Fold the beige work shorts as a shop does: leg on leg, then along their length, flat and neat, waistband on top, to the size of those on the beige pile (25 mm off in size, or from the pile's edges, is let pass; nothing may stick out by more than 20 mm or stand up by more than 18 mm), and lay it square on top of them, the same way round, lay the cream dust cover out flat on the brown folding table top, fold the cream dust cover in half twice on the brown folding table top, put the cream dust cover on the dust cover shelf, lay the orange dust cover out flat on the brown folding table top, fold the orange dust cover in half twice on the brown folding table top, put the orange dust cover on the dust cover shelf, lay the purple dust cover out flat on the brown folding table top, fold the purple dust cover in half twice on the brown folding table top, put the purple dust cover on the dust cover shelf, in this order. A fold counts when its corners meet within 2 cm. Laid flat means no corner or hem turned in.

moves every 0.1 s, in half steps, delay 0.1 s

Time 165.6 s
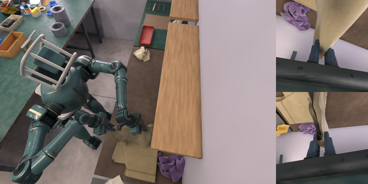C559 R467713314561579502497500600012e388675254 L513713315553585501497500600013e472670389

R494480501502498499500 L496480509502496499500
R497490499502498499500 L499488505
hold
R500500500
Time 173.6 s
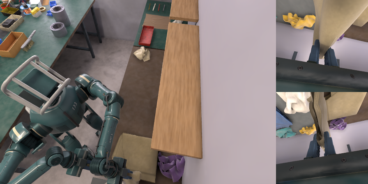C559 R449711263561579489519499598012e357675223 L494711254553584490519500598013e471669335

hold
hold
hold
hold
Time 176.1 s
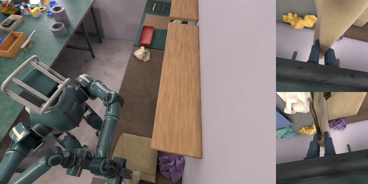C559 R449711263561579489519499598012e357675223 L494711254553584490519500598013e471669335

R520500495 L521500497
R534500492 L533502493
R542500489 L541500490
R544502488 L545500490
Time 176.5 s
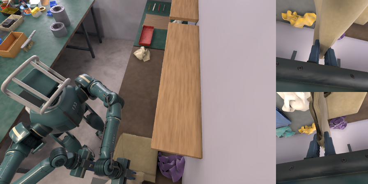C559 R456711261560579489519499598012e363675224 L500711253552585490519500598013e472671333

R545502490 L547502489
R545502490 L547502489500498500500
R544504488499498498500 L546502492
R541510490 L540510493
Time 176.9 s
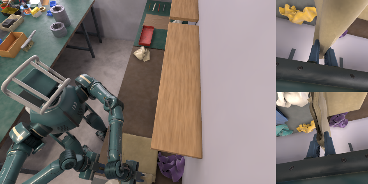C559 R466712259561579489518500598012e370676225 L511712251552585491518500598013e471676330

R534518494 L534518494
R520530498 L521530497
R508540502e505510497 L510540501
R503544505e502510496 L503546505
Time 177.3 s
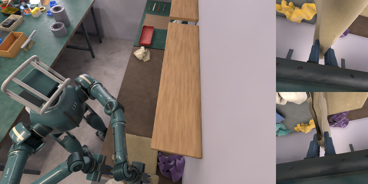C559 R471718259561579489518500598012e374678225 L516719250552585491518500598013e472680329

R501544506 L503546505
R502546508 L502546508498500501500e519508512
R503544510497500499500 L504544511497500502500e523504519
R507540519496500500500 L507538519497500502500
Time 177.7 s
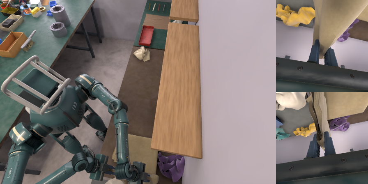C559 R471728260561578489518500598012e376682225 L516729252552585489518501598013e477682332

R507536528496500500500 L507534528497500502500
R507532533496500500500 L506532534496500500500
R507530535496500500500 L505530536496500500500
R508530534496500500500 L507528535497500502500
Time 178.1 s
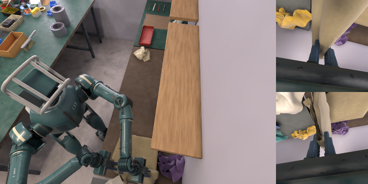C559 R473736267561578486518504598012e383683227 L518736259552584487518504598013e484682341

R508528534497500502500 L508526534497500502500
R507530535497500502500 L508530534495500503500
R508530534494500501500 L508530534494500501500e523500540
R508530534491500501500 L507530533492500502500e521500541
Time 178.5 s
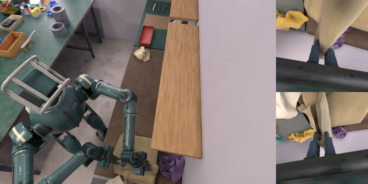C559 R475742275560578483518507598012e391685231 L519743267551585483518508598013e490683349

R507532533489500502500e545500530 L507528533489500502500
R507532533488500503500 L507530533488500503500
R507530533488500503500 L507530533488500503500
R507530533489500502500 L508530534490500503500
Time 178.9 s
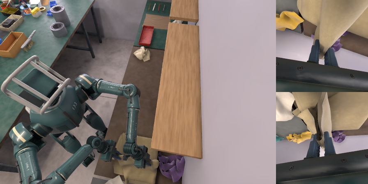C559 R476750283559577476518517597012e401686237 L521750275549583475518518597013e494684360

R508528534489500502500 L508530534490500503500
R508530534488500503500 L507530533489500502500
R508532534488500503500 L507530533488500503500
R507530533488500503500 L509530532486500504500
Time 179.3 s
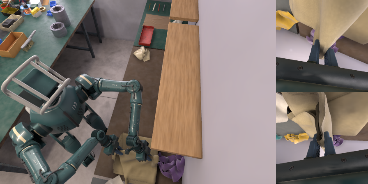C559 R478756289558576470518525595012e410689246 L523756281548582469518525595013e498688370

R506528531485500502500 L509530532484500505500
R506528531481500504500 L509530532481498504500e510518550
R506530531480500505500 L506530531481498504500
R506530531480500505500 L505528529480500505500
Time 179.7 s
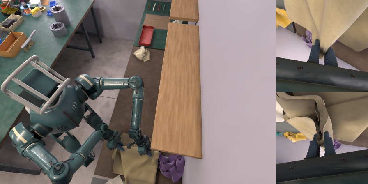C559 R479762296556573460517538591012e419692257 L524762288546578459516538591013e500693381

R506528531481500504500 L506528531479500503500
R504526528481500504500 L505526529481500504500
R504522523483500503500 L502522524483500503500
R503516517488500503500e513526527 L503516517488500503500
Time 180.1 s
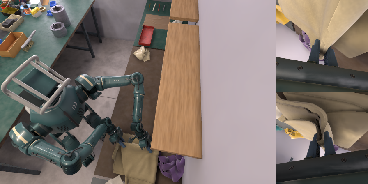C559 R481768302554568450516551585012e425696269 L525768294544573448515551584012e501699392

R502510511492500502500e507526512 L500510512492500502500
R500504504496500500500e503514505 L500504504
Re501506502
L501500502
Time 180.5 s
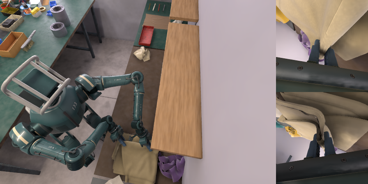C559 R481769304553566447515554583012e426700271 L525770296544571445515555583012e501701395

hold
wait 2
R499502503498500501500 L501500502497500499500
R500504507496500500500 L501502506496500500500
R500506512494500501500 L501506513494500501500
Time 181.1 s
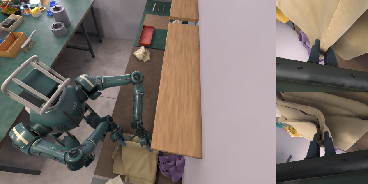C559 R481770304553566446515555582012e426700272 L525770296544570444515555582012e500702396

R499506514492500502500e508518521 L500506516491500501500
R500506516489500502500e508528521 L500508516489500502500
R501506518489500502500e508528521 L502508515490500503500
R500506516489500502500e504534519 L500508516490502503500
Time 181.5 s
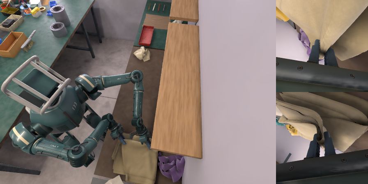C559 R481771307553562442515560578012e428705277 L525771299543567440514561578012e499705402

R500508516491500501500e502542511 L500506516491500501500
R501506513492500502500e499548505 L500506516491500501500e491510521
R500504512492500502500e496550505 L501504513492500502500
R499504510e495542503 L501504509494500501500
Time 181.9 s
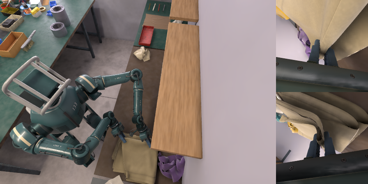C559 R481772310551559438514566574012e428715279 L525772302542563435514566573012e498707407

R498504508496500500500e496532505 L501506506
Re499518505
R499500503
hold
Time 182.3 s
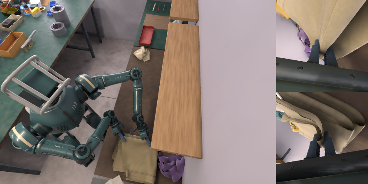C559 R480773311551558436514568572012e427719280 L526773303542562434514568572012e498708408

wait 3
R499500503 L499500503
R500500504
hold
hold
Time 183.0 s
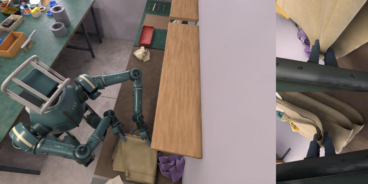C559 R480773312551558436514568572012e427719280 L525773304542562434514568572012e497708408

R500500500
hold
R499500503e497514499 L500500504498500501500
R500500507e495522499 L500500507
R500500512500498500500e495528503 L500500512
R501500513e492536507 L499498514
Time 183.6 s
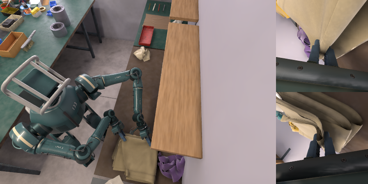C559 R480773313551558436513568572012e426723280 L525773305542562433513568572012e497708410

R501500513e491538508 L499500514
R500500512501500497500e491536508 L500500512
R501500509e494524506 L501502509
R500500507e495520507 L500500507
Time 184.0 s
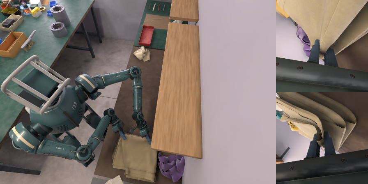C559 R480773316552558437513567573012e425730282 L525773307542562433514568572012e496708412

hold
hold
hold
R499498498500500500522 L502498499498500501522
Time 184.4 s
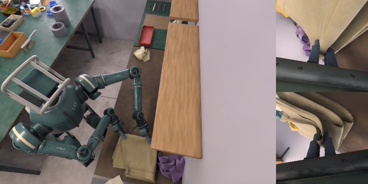C559 R480773316552557437514568572012e424732282 L525773308542562433514568572012e496708413

R500496496e504486495 L501494497
R500494496e506480494 L500494496
R500492496e506480494 L499494494
R499494494e504484495 L499494494
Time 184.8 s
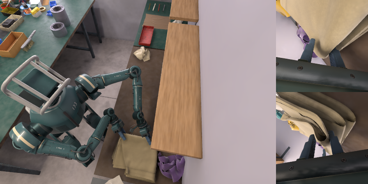C559 R480772315552557437514567573034e425729281 L525772307542561433513569571034e496708412

R499494494e503484494 L499494494
Re502490496 L498496497
L499498498
hold
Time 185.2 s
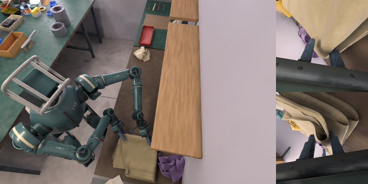C559 R480771315552557437514568573034e426726280 L525771307542561433513569571034e496707412

hold
hold
hold
R499500498
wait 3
B499502500
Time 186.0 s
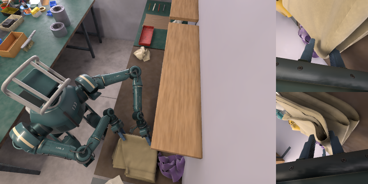C559 R480771314552557437514568573034e426726280 L525771306541561433513569571034e496707412

B495508500
B491515500
B487522500
B484527500
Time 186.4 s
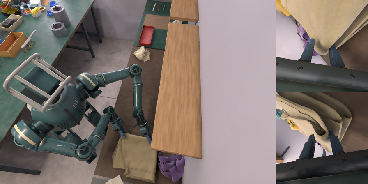C559 R481771321552557437514567573034e427726287 L526771313542561433513569571034e497707419

B481531500
B481532500
B482530500
B484526500
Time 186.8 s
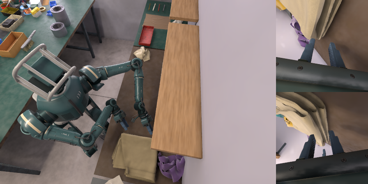C559 R483771337552557437514568572034e429726302 L528771329541561433513569571034e499707434

B487521500
B492514500
B496507500
hold
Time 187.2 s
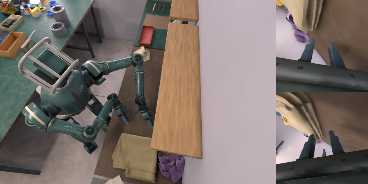C559 R484771345552557437514568572034e430726310 L529771337541561433513569571034e500707442

hold
hold
hold
hold
R500488500504500500540e503484494 L493490511504502502500
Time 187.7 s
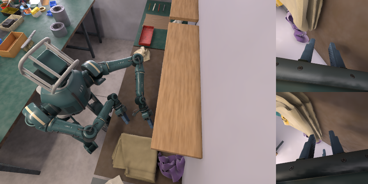C559 R484771344552557437514568572034e430726310 L529771336541561433513569571034e500707442

R497474499508500498540e506464487 L485476525508502502500
R494460494511500498540e507448480 L476460542513504502500
R492450491515500498540e504438470 L469454555516506504500
R493444483517500497540e499428462 L467454563520506507500
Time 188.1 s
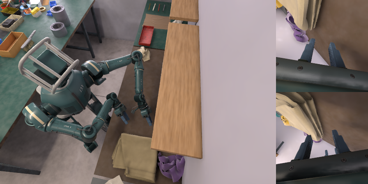C559 R483765343553561441514563577057e431716305 L525765343539567436514564575034e497701450

R492444479517500497540e494424457 L468456565520506507500
R492446474517500497539 L469458566519506505500
R490448471515500498500 L470460568517506506500
R490448467515502498500e477434456 L471462570517506506500
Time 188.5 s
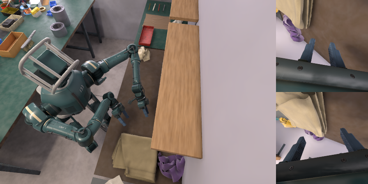C559 R481753339554567449515552584093e428704295 L518755357533577445515554583034e488701463

R492448466515502498500e471422454 L473464573520506507500
R491448464516500495500e464448447 L475466577522508506500
R489450460519500496500e461472444 L473470578523510508500
R487452454519500496500e455486438 L476472579524512509500
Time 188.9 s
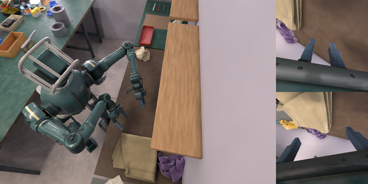C559 R479741331556571458517541590110e421692283 L512747373526585455517542589034e479706472

R490452450518500494500e449490435 L478474582524516509500
R488454443518500494500 L482476584526516508500
R487454438519500496500 L482478584526514508500
R487456434519500496500 L484478583524514509500
